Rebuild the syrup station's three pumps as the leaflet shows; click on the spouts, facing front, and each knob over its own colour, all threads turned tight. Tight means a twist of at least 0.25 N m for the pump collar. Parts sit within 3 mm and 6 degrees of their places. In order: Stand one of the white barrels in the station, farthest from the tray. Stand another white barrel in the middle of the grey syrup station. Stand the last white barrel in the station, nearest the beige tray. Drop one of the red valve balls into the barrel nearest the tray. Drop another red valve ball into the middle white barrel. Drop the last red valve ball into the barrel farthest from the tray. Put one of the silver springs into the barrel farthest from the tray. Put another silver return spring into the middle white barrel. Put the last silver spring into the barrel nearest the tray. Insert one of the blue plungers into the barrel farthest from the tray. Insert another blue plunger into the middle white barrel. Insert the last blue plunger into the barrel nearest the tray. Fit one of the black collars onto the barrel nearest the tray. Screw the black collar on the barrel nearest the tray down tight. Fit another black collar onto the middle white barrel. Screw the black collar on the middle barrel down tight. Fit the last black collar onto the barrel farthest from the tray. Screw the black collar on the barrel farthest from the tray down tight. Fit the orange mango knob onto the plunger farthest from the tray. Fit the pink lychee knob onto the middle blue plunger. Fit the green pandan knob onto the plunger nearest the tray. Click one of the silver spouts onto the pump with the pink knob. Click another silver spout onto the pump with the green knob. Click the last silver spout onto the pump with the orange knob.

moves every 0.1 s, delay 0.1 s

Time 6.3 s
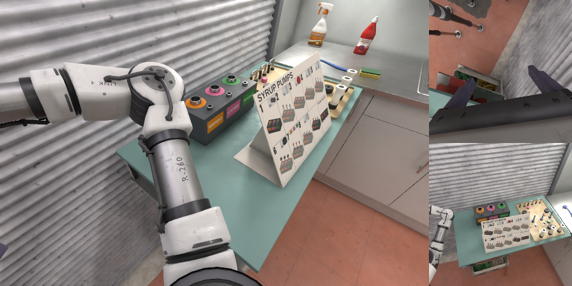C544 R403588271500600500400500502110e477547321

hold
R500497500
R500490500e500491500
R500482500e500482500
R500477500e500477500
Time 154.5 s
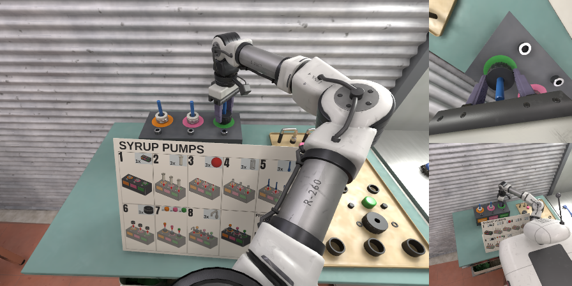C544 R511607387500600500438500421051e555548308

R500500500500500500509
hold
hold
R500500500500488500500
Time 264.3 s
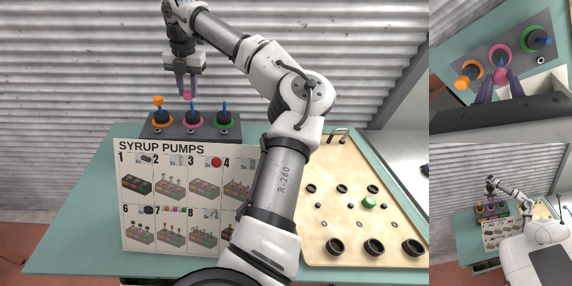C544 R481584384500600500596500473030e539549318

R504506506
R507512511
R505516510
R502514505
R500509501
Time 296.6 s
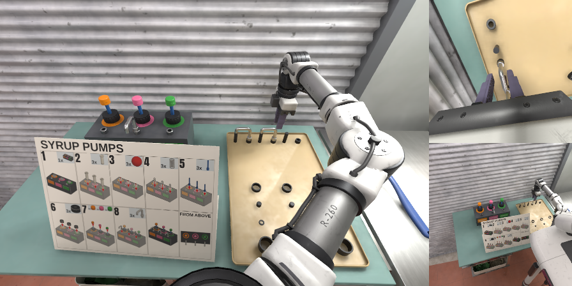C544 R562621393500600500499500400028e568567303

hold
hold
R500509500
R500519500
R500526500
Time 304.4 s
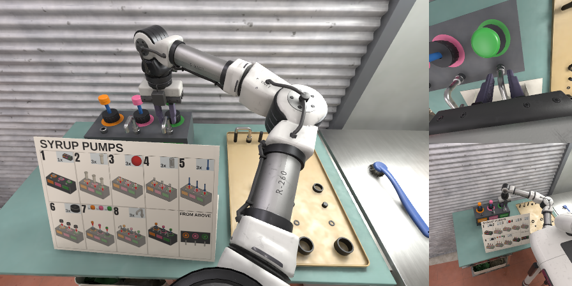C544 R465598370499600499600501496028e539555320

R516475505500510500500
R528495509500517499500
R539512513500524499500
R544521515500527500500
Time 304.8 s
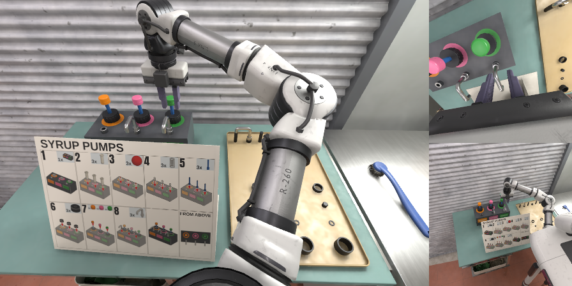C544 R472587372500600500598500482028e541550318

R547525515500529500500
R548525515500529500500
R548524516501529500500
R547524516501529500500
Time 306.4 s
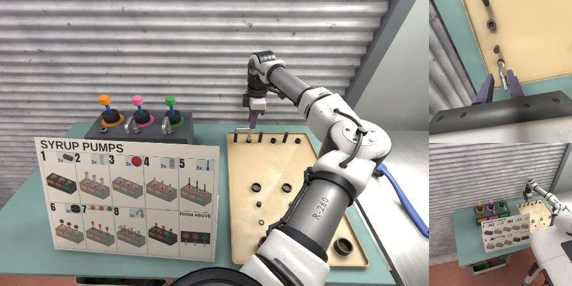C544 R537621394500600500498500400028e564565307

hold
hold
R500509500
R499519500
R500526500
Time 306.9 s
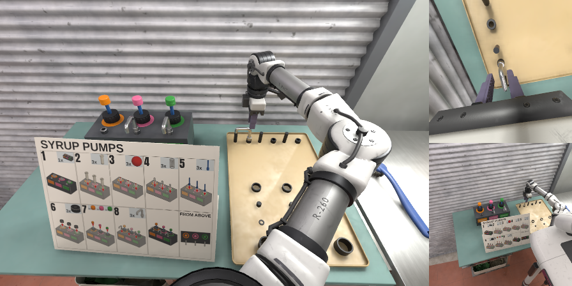C544 R537622394500600500499500400028e564566307

R500526500
R500524500
R500520500
R500512500
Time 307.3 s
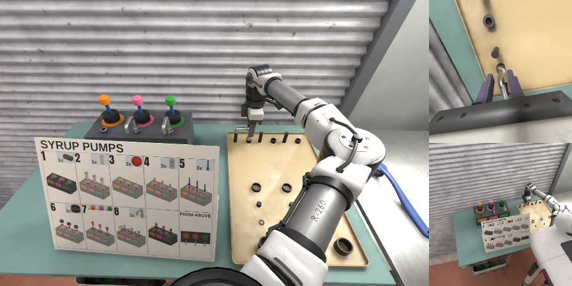C544 R537633394500600500499500400028e565571307

hold
hold
R500500500500501500472
hold
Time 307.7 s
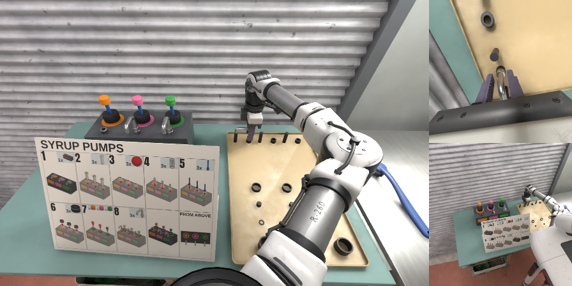C544 R537636394500600500499500400028e565572307

R500501500
hold
hold
hold
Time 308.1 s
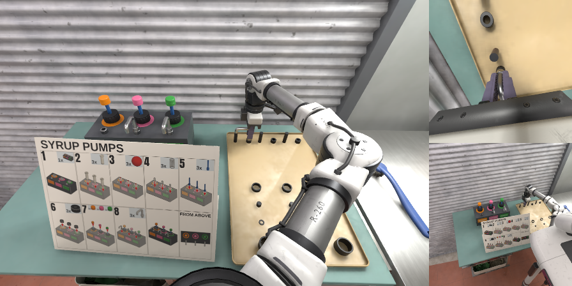C544 R537636394500600500498500400011e565572307

hold
hold
R499483500500499500500
R496465499500498500500
R485454494500494500500
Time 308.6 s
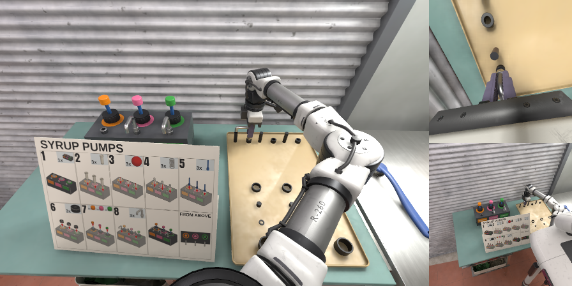C544 R537632394500600500499500400011e565571307

R472457488500490499500
R460463484500486499500
R454470483499483500500
R451473483499482500500
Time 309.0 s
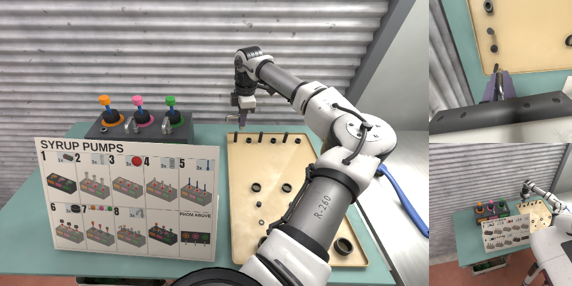C544 R525615389501600501514501401011e563562306

R450474484499482500500e488489506
R450473484500482500500e485490509
R449473485500482501500
R449473486499482500500
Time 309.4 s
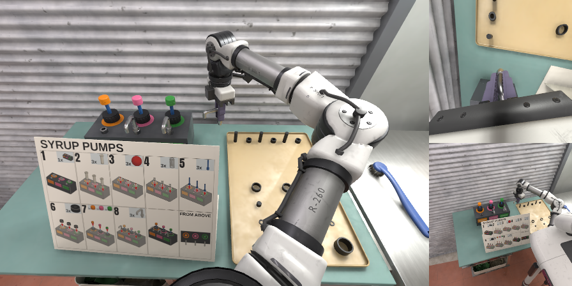C544 R504604382501600501539500408011e558556309

R449473487499482500500
R449473488500482500500
R449473489500482501500
R448474490500481501500
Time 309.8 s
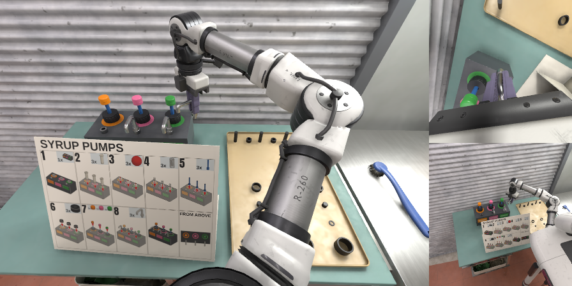C544 R483593377501600500561500421011e549551314

R447475491500481500500
R446479492500481500500
R445484493500481500500
R450491494500482500500
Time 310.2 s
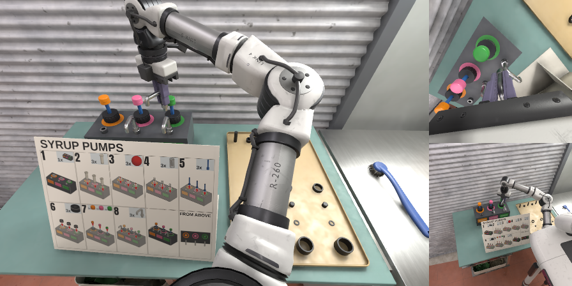C544 R461583373500600500580500440011e534546319

R455496496500484500500
R456501497500485501500
R453506498500484501500
R450514499500483500500
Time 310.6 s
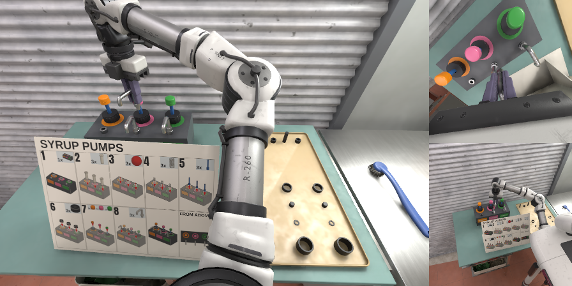C544 R442582371500600500592500461011e518546324

R448521500500482500500
R449528500500483500500
R452531501501484500500
R459530501501486501500
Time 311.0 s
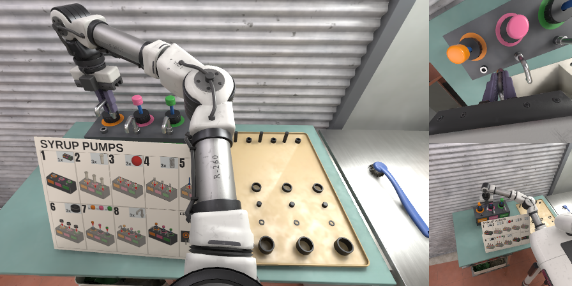C544 R421591371501600499599499484011e500550327

R468524501500489501500
R482514501500494500500
hold
hold
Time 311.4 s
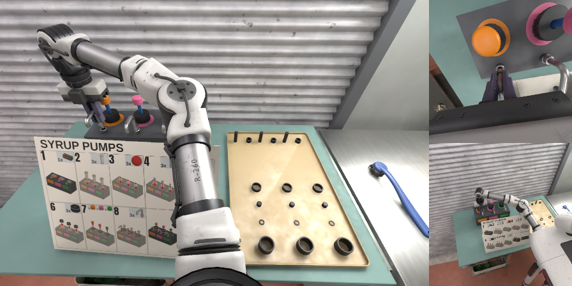C544 R410600371501600500600499498011e488556327

hold
hold
R500501500500501502500
R500503500500503503500
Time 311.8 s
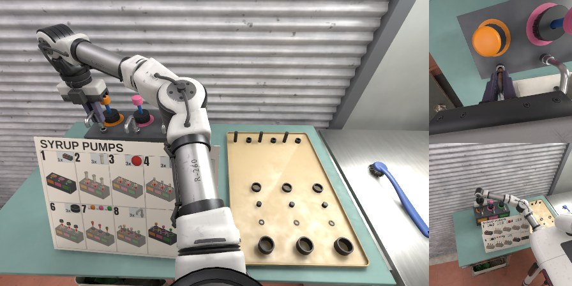C544 R410600371501600500600499497011e488556327

R501507500
R500509500
R500507500
hold
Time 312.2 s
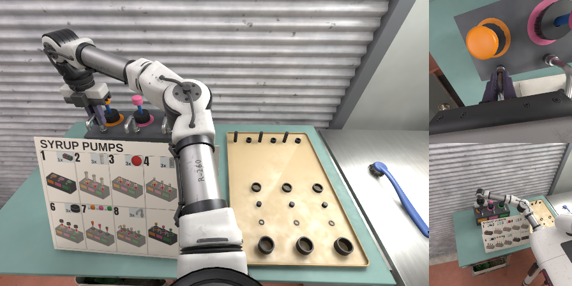C544 R410602371498600500600502495011e490557328

hold
hold
R500504500
R500508500
R500510500
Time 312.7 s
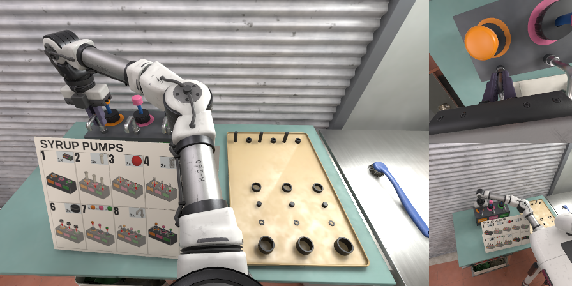C544 R410603371498600500600502495011e490558328

R500510500
R500511500
hold
hold
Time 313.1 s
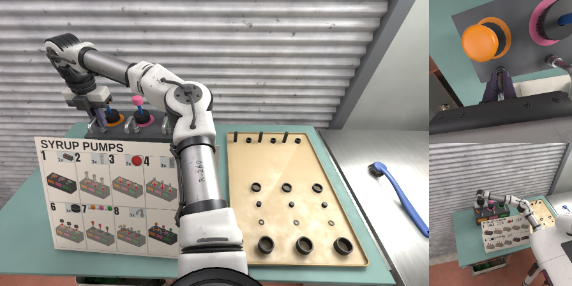C544 R410604372498600500600502495011e490559329

R500507500
R500504500
R500501500
R500498500
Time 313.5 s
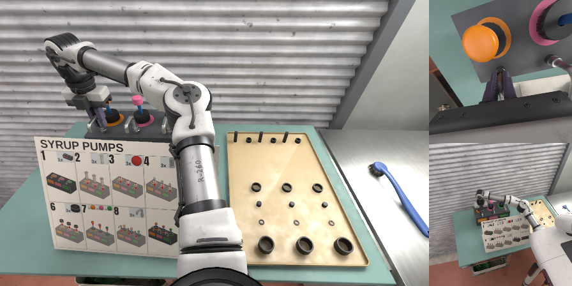C544 R410604371498600500600502495011e490558328

hold
hold
R500499500
R500500500501500501517
hold
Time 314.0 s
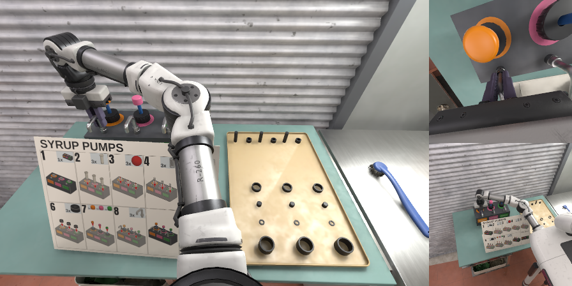C544 R410604371499600499600501495011e489558328

hold
hold
hold
hold
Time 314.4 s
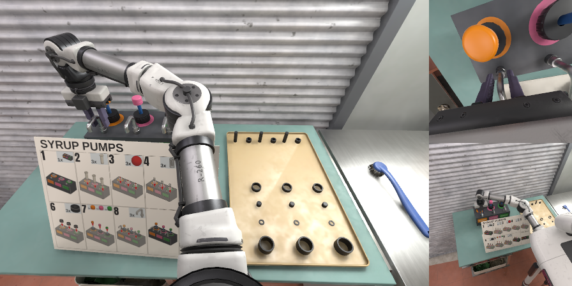C544 R410604371498600500600502495028e490558328

hold
hold
R500486500
R500471499
R497459497
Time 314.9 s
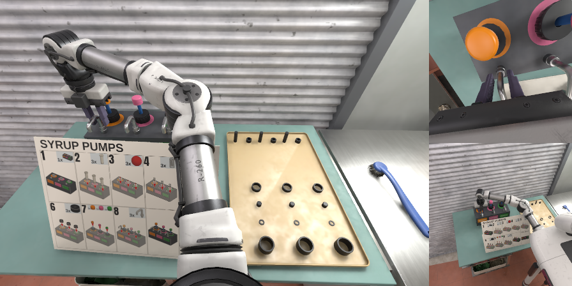C544 R410601371498600500600502495028e490557328

R492458495500500500540
R481468490500500499540
R470480484500500499540
R460490478500500499540
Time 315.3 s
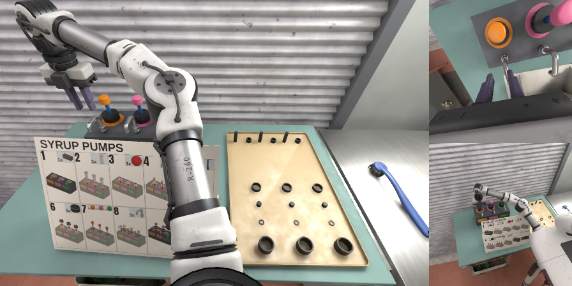C544 R405586369499600500600501495028e483550324

R456495476500500499540
R455498475500500499540
R457498476500500499540
R463498480500500500535
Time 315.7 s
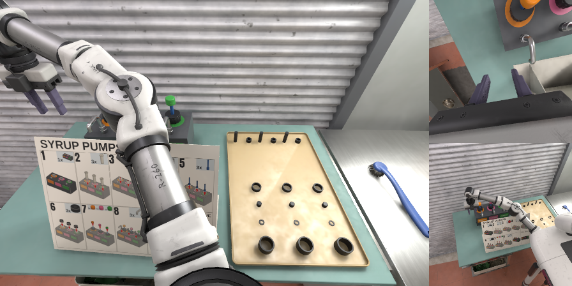C544 R387584359500600500600500495052e466549318

R471498484
R484499491
hold
hold
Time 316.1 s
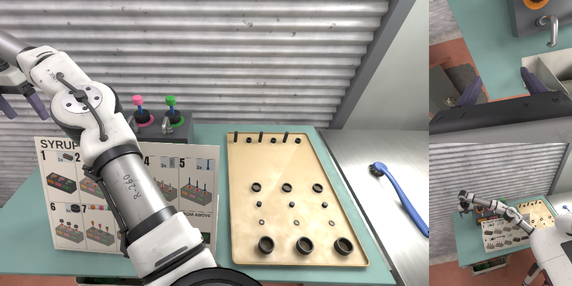C544 R378583353500600500600500495080e453550311

hold
hold
hold
hold
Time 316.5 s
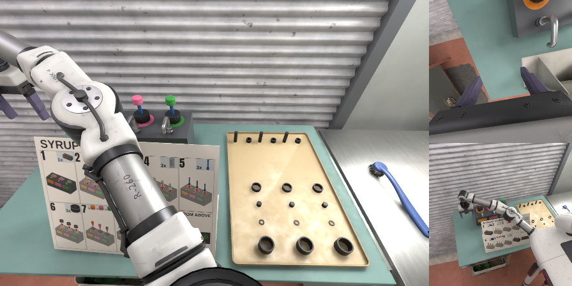C544 R378583353500600500600500495080e453550311

hold
hold
hold
hold
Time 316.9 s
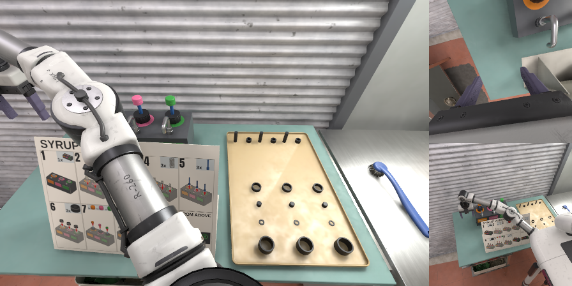C544 R378583353500600500600500495080e454550311

done
